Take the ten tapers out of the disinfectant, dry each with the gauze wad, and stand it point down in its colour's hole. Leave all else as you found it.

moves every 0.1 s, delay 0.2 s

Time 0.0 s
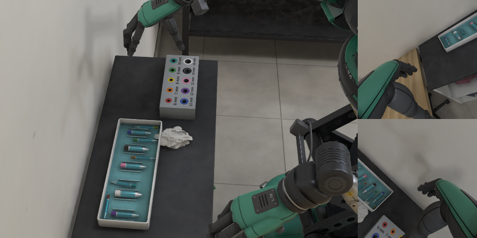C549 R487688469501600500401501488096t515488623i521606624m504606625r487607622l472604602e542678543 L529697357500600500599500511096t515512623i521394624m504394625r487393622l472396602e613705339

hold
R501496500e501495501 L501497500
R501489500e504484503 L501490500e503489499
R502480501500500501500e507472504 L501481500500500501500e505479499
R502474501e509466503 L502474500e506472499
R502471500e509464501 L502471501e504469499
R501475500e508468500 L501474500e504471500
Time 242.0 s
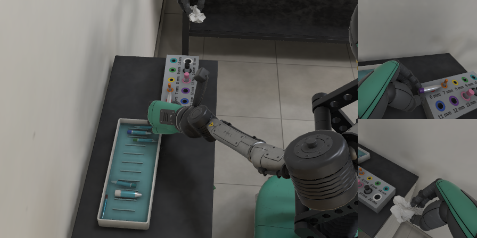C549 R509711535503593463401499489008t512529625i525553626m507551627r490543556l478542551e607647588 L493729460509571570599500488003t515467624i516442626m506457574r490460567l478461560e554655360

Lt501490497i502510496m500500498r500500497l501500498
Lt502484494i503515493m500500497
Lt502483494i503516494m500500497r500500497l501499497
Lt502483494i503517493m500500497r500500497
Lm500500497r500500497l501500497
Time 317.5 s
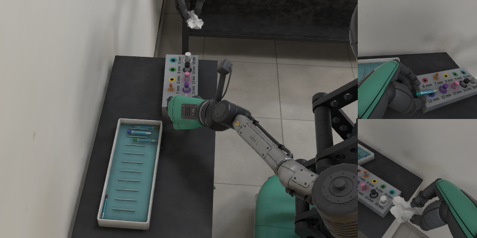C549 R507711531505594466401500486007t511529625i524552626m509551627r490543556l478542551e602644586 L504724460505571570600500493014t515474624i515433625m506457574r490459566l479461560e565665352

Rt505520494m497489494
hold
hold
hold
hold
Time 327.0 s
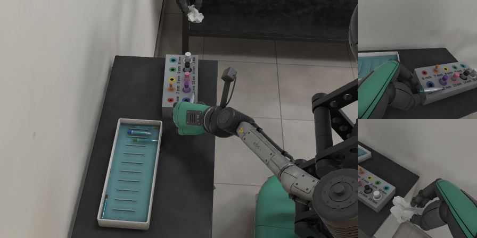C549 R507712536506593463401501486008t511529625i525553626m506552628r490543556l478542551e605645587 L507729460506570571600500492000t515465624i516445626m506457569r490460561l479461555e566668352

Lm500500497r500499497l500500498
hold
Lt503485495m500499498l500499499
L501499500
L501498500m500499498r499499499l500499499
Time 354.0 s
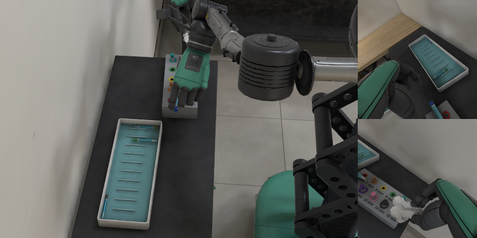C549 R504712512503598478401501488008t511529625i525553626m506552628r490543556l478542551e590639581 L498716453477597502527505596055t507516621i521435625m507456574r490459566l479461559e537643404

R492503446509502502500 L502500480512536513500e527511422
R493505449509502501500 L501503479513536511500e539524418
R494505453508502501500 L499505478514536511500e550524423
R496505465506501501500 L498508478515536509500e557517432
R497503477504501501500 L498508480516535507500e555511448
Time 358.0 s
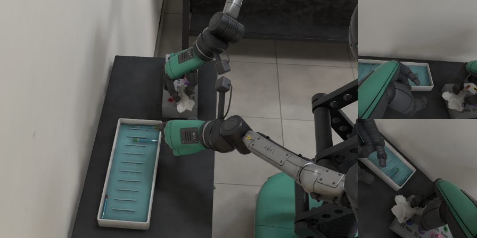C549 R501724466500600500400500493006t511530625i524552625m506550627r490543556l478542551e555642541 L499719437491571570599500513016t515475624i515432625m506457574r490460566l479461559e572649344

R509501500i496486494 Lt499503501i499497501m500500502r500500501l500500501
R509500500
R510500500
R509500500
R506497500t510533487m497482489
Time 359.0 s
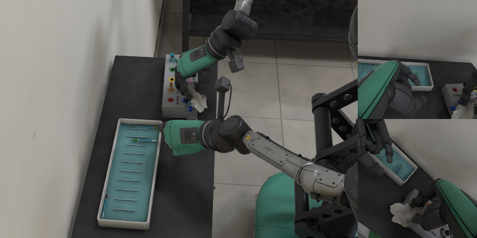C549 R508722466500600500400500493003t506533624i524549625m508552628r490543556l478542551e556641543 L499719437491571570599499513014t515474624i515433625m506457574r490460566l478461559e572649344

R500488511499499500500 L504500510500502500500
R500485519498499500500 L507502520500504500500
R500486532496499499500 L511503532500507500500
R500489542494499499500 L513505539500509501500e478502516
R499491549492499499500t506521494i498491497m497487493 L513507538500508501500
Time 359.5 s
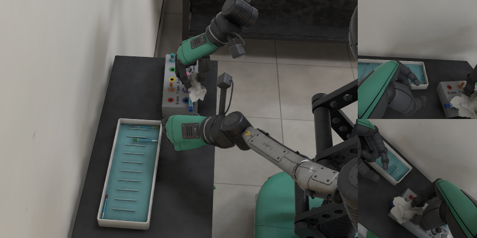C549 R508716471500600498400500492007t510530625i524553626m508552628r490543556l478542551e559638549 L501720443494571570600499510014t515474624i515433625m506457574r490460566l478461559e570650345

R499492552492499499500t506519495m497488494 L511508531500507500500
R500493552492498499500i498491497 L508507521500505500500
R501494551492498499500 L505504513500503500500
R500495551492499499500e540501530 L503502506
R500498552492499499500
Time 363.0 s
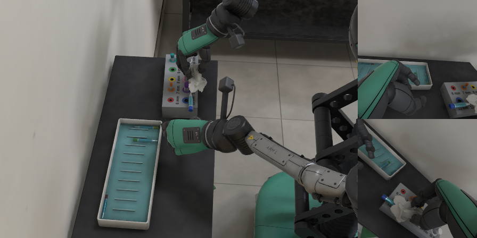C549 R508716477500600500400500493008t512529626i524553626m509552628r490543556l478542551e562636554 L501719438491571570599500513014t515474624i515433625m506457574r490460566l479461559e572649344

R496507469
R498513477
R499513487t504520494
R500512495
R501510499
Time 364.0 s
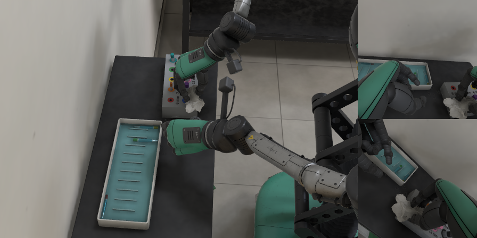C549 R507724466500600500400500493008t512529626i524554626m505551627r490543556l478542551e556641542 L501719438491571570599500513014t515474624i515433625m506457574r490460566l479461559e572649344

R492502501t505528490i497487494m499485492 L500500500
R491501500t505531489i496486494m499484491
R492501500t506534487i496485494m499483490
R492501500t506535486i496485494
R492501500i496485493
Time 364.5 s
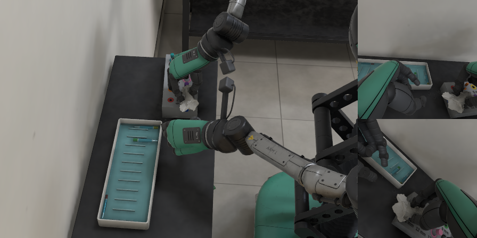C549 R503724466500600500400500493006t512530625i523552626m507550627r490543556l478542551e556641542 L501719438491571570599500513014t515474624i515433625m506457574r490460566l479461559e572649344

R491501500
R491501501
R492500501
R495497501
R498495501
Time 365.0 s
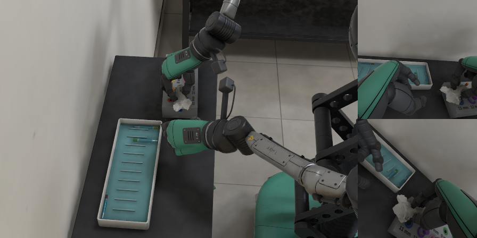C549 R498724466500600500400500493005t510531625i522551625m507551627r490543556l478542551e555642540 L501719438491571570599500513014t515474624i515433625m506457574r490460566l479461559e572649344

R500493501
R500492500t508526491i499489496m498486492
R500491501t507518495i500493497m499489494
R500491504i499493497 L500500501
R501488512499499500500 L499501509500502500500
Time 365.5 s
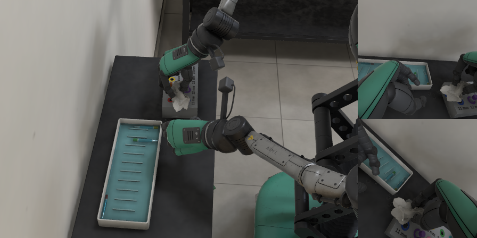C549 R497721466500600500400500493005t509531625i524551626m508552628r490543556l478542551e555641541 L500719438491571570599500513014t515474624i515433625m506457574r490460566l479461559e572649344

R502485520498499500500t507519495 L498501519500504500500
R504486532496499499500 L498503532500507500500
R506489542494499499500 L497504539500509500500
R507491549492499499500t507521494 L497507538500508500500
R507492551492499499500 L497507531500507500500
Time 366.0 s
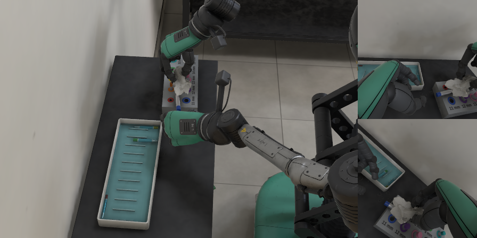C549 R499715476501600496400500492007t510530625i524552626m509552628r490543556l478542551e559637549 L500721447496570571600500505014t515474624i515433625m506457574r490460566l479461559e567650347

R507493551492499499500t506520495e538499542 L499507521500505500500e484501516
R508494551492498499500e540501538 L499503513500503500500
R508496551492498499500e540503533 L499501506
R508499552492499499500e542506530
R507499552492499499500e539506524 L500499500
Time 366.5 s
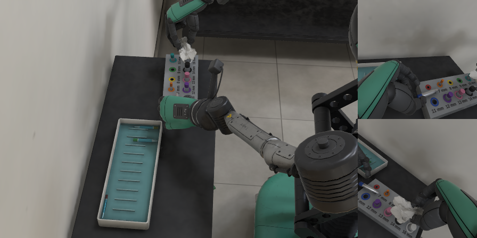C549 R502711502502598481401500489007t510529625i524552626m509552628r490543556l478542551e578637572 L499724459503571571600500495014t515474624i515433625m506457574r490460566l479461559e556651357

R507501552492499499500
R507502550492498499500
R507502548493498499500
R505501538495499499500
R504501526497499499500
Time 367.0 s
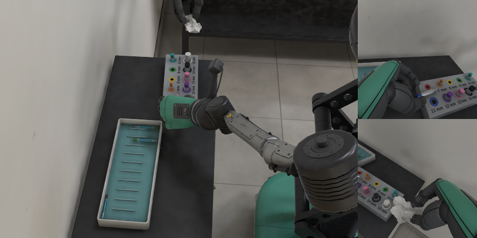C549 R506711527504594467401500487007t510529625i524552626m509552628r490543556l478542551e598641585 L499724460503571571600500496014t515474624i515433625m506457574r490460566l479461559e556651357

R502500512498499500500
hold
hold
hold
hold
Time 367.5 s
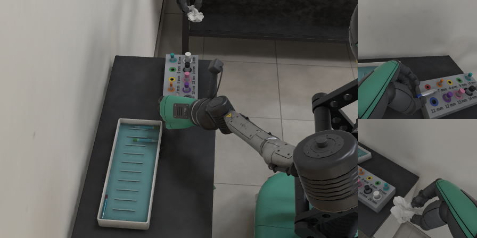C549 R507712536505593463401500486007t510529625i524552626m509552628r490543556l478542551e605644587 L499724460503571571600500496014t515474624i515433625m506457574r490460566l479461559e556651357

L502503500500497500500
L503506500500494500500
L504508499500492500500
L504508499500492500500
L503507500500495500500
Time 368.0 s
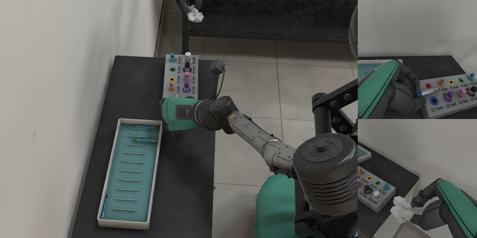C549 R507712536505593463401500486007t510529625i524552626m509552628r490543556l478542551e605644587 L500725460499571571600500501014t515474624i515433625m506457574r490460566l479461559e556653357

L501506500
L500504500
L500503500
hold
hold
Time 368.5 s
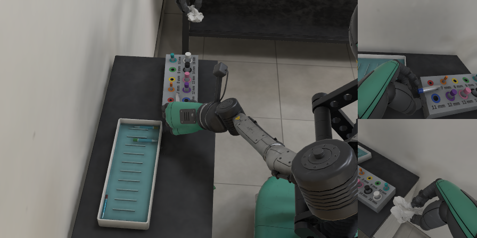C549 R507712536505593463401500486007t510529625i524552626m509552628r490543556l478542551e605644587 L500728460495571571600500507014t515474624i515433625m506457574r490460566l479461559e557657357

hold
Lt500495500i500504500
hold
Li500504500
Lt500496500i500505500
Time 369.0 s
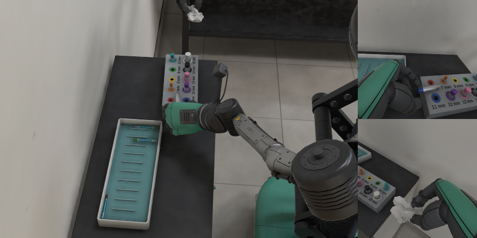C549 R507712536505593463401500486007t510529625i524552626m509552628r490543556l478542551e605644587 L500729460495571571600500507011t515471624i515434625m506457574r490460566l479461559e557657357

hold
Lt500497500i501505500
Lt500496500i501505500
Li501505500
Lt500501500i500501500
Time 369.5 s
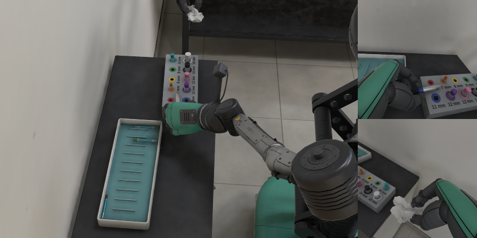C549 R507712536505593463401500486007t510529625i524552626m509552628r490543556l478542551e605644587 L500729460495571571600500507002t515466624i516441626m506457574r490460566l479461559e557657357

Lt501494498i501507497m500500499r500500499
Lt501487496i502513495m500500497r500500497l501500497
Lt502483494i503515494
Lm500500497r500500497
Lt502484494i502516494m500500497r500500497l501500498
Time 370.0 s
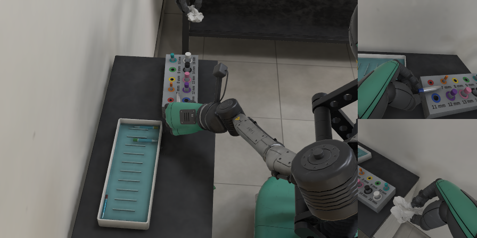C549 R507712536505593463401500486007t510529625i524552626m509552628r490543556l478542551e605644587 L500729459495571571600500507000t515465624i516444625m506457573r490460564l479461558e557657357

L500500500m500500497l501500498
Lm500500497r500500497l500500498
Lm500500497l500500498
Lm500500497r500499497l500500498
hold
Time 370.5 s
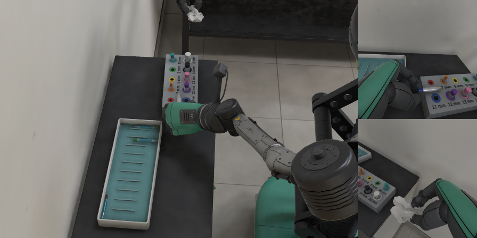C549 R507712536505593463401500486007t510529625i524552626m509552628r490543556l478542551e605644587 L500729460495571571600500507000t515464624i516443625m506456568r490460560l479461554e557657357

Lm500500497l500499498
Lr499499499
hold
L500498500m500499498r499499499l500499499
L500495500
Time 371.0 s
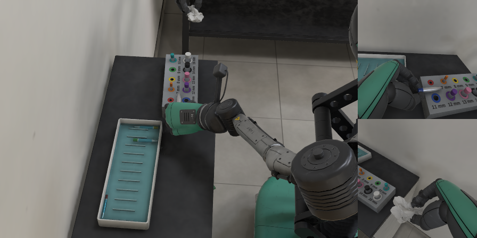C549 R507712536505593463401500486007t510529625i524552626m509552628r490543556l478542551e605644587 L500729460495571571600500507000t515464624i516443625m506456564r490459557l479460552e557657357

L501492500
L501487500499500500500t503485495r500498499l500499500
L500483500497501500500
L500480503492505500500
L501480505484511501500
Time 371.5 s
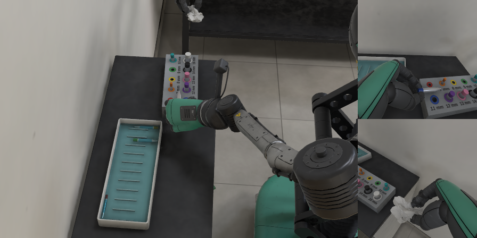C549 R507712536505593463401500486007t510529625i524552626m509552628r490543556l478542551e605644587 L501725459495571570600500507000t515464624i516444625m506455563r490457556l478458551e557655357

L501480507477515502500e484456521
L502482508472518503500e485457523
L503483507470520505500e487470523
L505485507469521508500e489479523
L506485508470521510500e489477527
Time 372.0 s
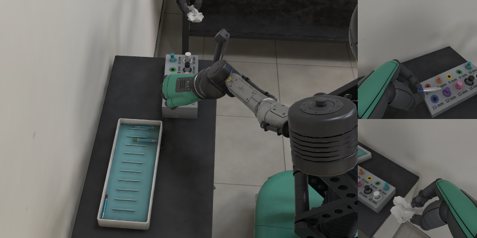C549 R507712536505593463401500486007t510529625i524552626m509552628r490543556l478542551e605644587 L501716461505591540599502484000t515464624i516444625m506455562r490457556l478458551e551638363

L507488508471520512500
L506489507472520515500
L507494507474520517500
L507495506476520519500e495482530
L507496505477519520500e495489525
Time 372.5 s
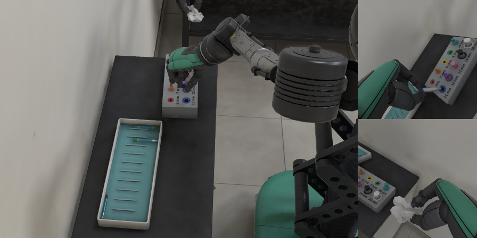C549 R507712536505593463401500486007t510529625i524552626m509552628r490543556l478542551e605644587 L503710462488599490585504448000t515464624i516444625m506455562r490457556l478458551e546626377

R500499500 L507496504479519522500e495498517
L508498504482520522500e495504512
L508500503487524519500e497513494
L508500503492529514500e502521471
L508502503497532508500e508530455
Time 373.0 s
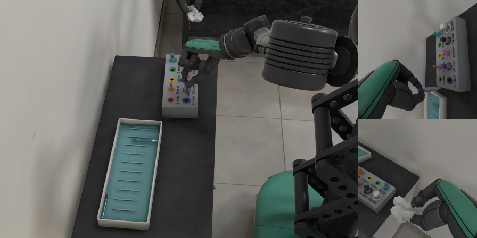C549 R507712536505593463401500486007t510529625i524552626m509552628r490543556l478542551e605645587 L505708464446578468558507419000t515464624i516444625m506455562r490457556l478458551e544622388

L508503503499535503500e515530451
L506503503500532501500
L505508503501525500500
L502510503501516499500
L501514501
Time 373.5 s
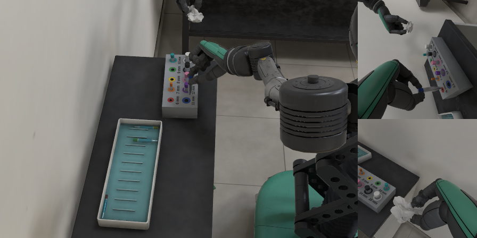C549 R507712536505593463401500486007t510529625i524552626m509552628r490543556l478542551e605644587 L509709467428570500506506400000t515464624i516444625m506455562r490457556l478458551e548633370

L500513499
L501511499
L500506500
L500502500
hold
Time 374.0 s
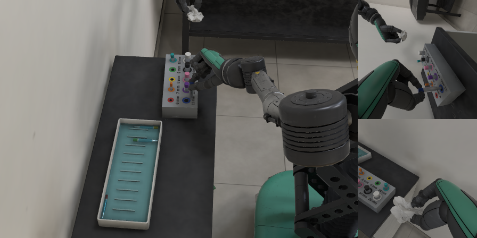C549 R507712536505593463401500486007t510529625i524552626m509552628r490543556l478542551e605644587 L509715468430571508496507400000t515464624i516444625m506455562r490457556l478458551e549638367

hold
L499499500501500500500
L497499499
L496500499502501499500
L495500500502501499500
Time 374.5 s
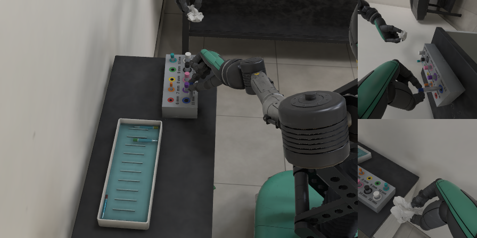C549 R507712536505593463401500486007t510529625i524552626m509552628r490543556l478542551e605644587 L509715468430571508497508400000t515464624i516444625m506455562r490457556l478458551e549639367

L495500501
L496501501
L496502502
L496502502
L497502502
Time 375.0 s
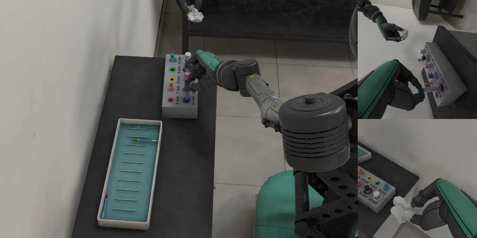C549 R507712536505593463401500486007t510529625i524552626m509552628r490543556l478542551e605644587 L506716468431571510496510401000t515464624i516444625m506455562r490457556l478458551e549640366

L498503501
L499504501
L500504500
L501505499
L502505499
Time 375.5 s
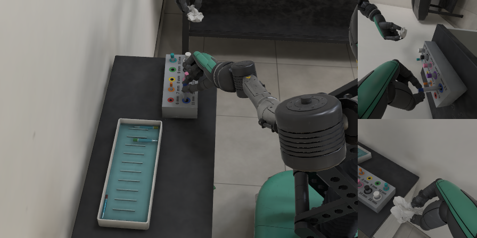C549 R507712536505593463401500486007t510529625i524552626m509552628r490543556l478542551e605644587 L505717469431571510496510401000t515464624i516444625m506455562r490457556l478458551e548641368

L502506499
L501505499
L500506499
L500506500
L500506500
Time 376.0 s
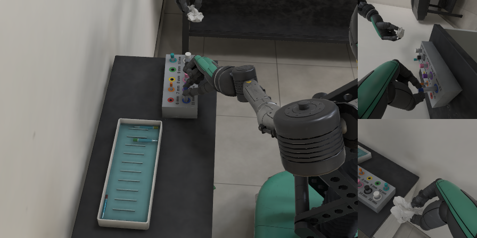C549 R507712536505593463401500486007t510529625i524552626m509552628r490543556l478542551e605644587 L506720469430571510496510401000t515464624i516444625m506455562r490457556l478458551e548644367

L500505500
L500506500
L500506500
L500505500
L500504500
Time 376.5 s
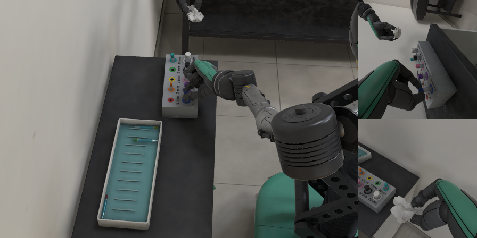C549 R507712536505593463401500486007t510529625i524552626m509552628r490543556l478542551e605644587 L506724469431571510496510401000t515464624i516444625m506455562r490457556l478458551e548647368

hold
hold
L500499500i503515494
Lt501493498i501507498
L500500500t500501500i499500500
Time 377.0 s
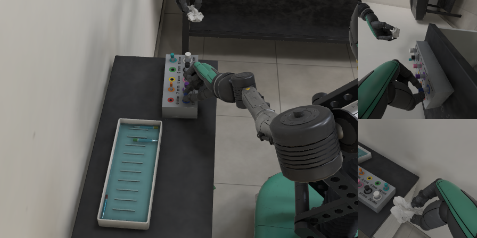C549 R507712536505593463401500486007t510529625i524552626m509552628r490543556l478542551e605644587 L506725469431571510496510401000t515464624i516444625m506455562r490457556l478458551e548648368

Li499499500e499497501
Lt500502500i500499500
Lt500502500i500498500
Lt500503500i500497500
Lt500504500i499494500m500500502r500501502l500501501
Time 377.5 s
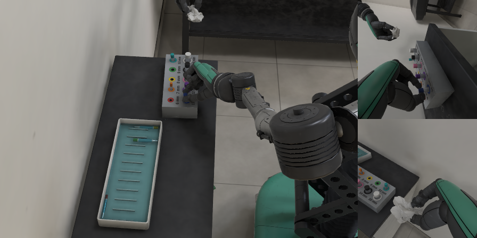C549 R507712536505593463401500486007t510529625i524552626m509552628r490543556l478542551e605644587 L506725469430571510496510401003t515467624i516442626m506455562r490457556l478458551e548647368

Lt500503500m500501507r500502506l501502505
Lm500501505r500501504l501501504
Lm500501507r500502506l501501506
L500496500m500500505r500501505
L500490500m500500505r500502503l501501503
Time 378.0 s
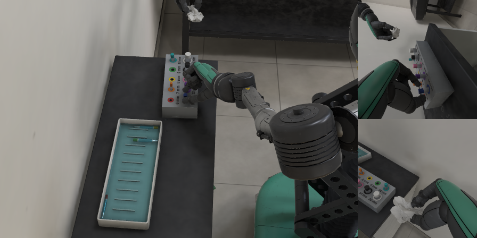C549 R507712536505593463401500486007t510529625i524552626m509552628r490543556l478542551e605644587 L506725469430571510496510401009t515470624i515435626m507456568r490458561l478460555e548647368

L501483500r500500502l500500501
L503478499l500500501
L505476499r500500501l500500501
L506476499r500500501
L504483500m500500501
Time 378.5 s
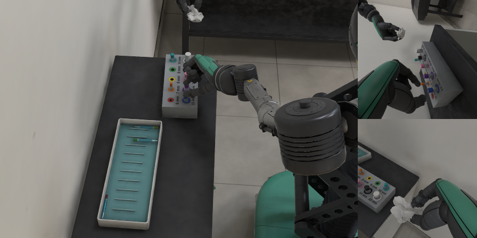C549 R507712536505593463401500486007t510529625i524552626m509552628r490543556l478542551e605644587 L506718468430571510496510401010t515471624i515435626m507457573r490460565l478461559e548643367

L502492500
hold
hold
hold
hold
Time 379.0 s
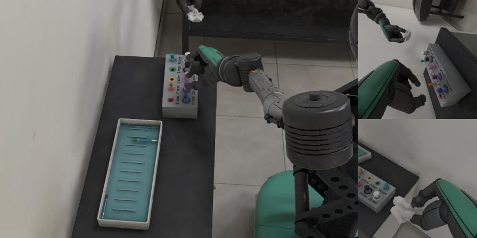C549 R507712536505593463401500486007t510529625i524552626m509552628r490543556l478542551e605644587 L508712468431571510496510401010t515471624i515435626m507457574r490460566l479461560e550638366

hold
Lt500505501i499493501
Lt500518503i499479502
Lt500532501i499467500
Lt500534498i500468497
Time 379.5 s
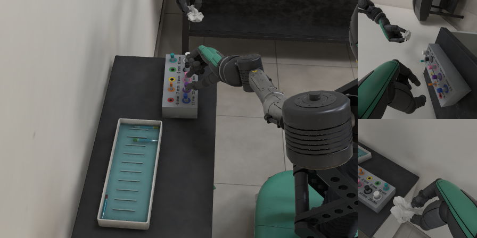C549 R507712536505593463401500486007t510529625i524552626m509552628r490543556l478542551e605644587 L508712468430571510496510401014t515473625i515431627m507457574r490460566l479461560e550638366

Lt500524496i501480496
hold
hold
hold
L499500500500499499500t500498500i500501500
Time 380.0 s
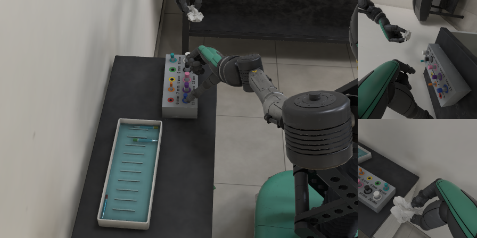C549 R507712536505593463401500486007t510529625i524552626m509552628r490543556l478542551e605644587 L508712468430571510496510401070t515511623i515395624m507457574r490460566l479461560e550638366

L498500498500496497500t500489501i500506501
L496500497500491494500t500485501i500511501e496489508
Re500502500 L492501495500483488500t500486497i500509500e494485514
L488502493500476483500t500488489i500506498e493483518
Re499497500 L486502491502472480500t501488483i500507490e494486516
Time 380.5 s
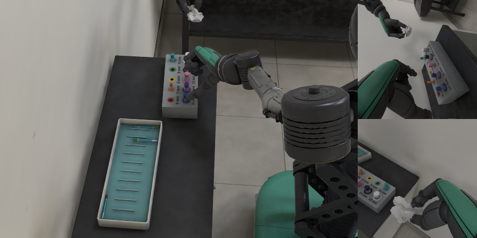C549 R507712536505593463401500486007t510529625i524552626m509552628r490543556l478542551e605644587 L507713467434575504505510401053t515499624i515407627m507457574r490460566l479461560e549636367

L485503488504470480500t501491486i500511483e495492514
L482501485507469480500t501489492i501511484e498494507
L480501482509469480500t501489497i502510491
L477501479512468481500t501489499i501510497
L476500477513469483500t501491500i501511500
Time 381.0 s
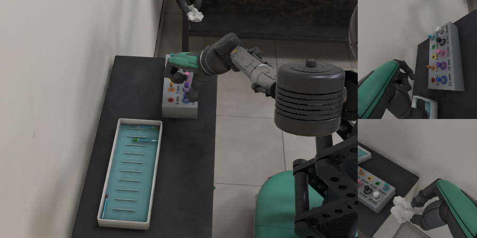C549 R507712536505593463401500486007t510529625i524552626m509552628r490543556l478542551e605644587 L499715460469594485557505418026t516481607i516423609m507457574r490460566l479461560e547630374

L477502476512477486500i501510500
L480505478511488489500i501505500
L484510482507505493500t500501500i500501500e506512486
L488514486504520497500t500503499i501503499m500500499r500500499l500500499e504515489
L491514491502528499500t500502500i500502500m499500500r500501500l501500500e502516493
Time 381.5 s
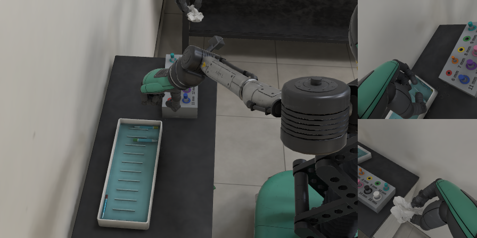C549 R507712536505593463401500486007t510529625i524552626m509552628r490543556l478542551e605644587 L489717449499600498584500446009t518470607i518436608m507457574r490460566l479461560e548634369

L492514493501529501500t500499500i500501500r500500501e501527494
L493514494501530501500t500496499i500503499m500500499r500500499l500500499e501540495
L494517491500533501500t500497500i500499500m500499500r500499500l500500501e501548499
L494518491500535501500t500498499i500502499l500500499
L494517492500536501500t500500501i500499501m500500501r500500501l500500501
